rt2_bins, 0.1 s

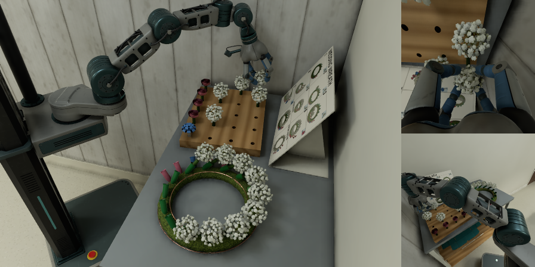R 761 -256 127, 27 -22 -94, 96 12 25, 46, tips 0 -33 157, 33 0 157, 0 32 157, -32 0 157. Base. Camera -19 -1117 796, 38 66 -65, 86 -51 -2

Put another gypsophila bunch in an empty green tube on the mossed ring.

0 119 131 140 125 121 130 206 128 128 128 128 128 128 128 128 128 128 128 128 128 128 128
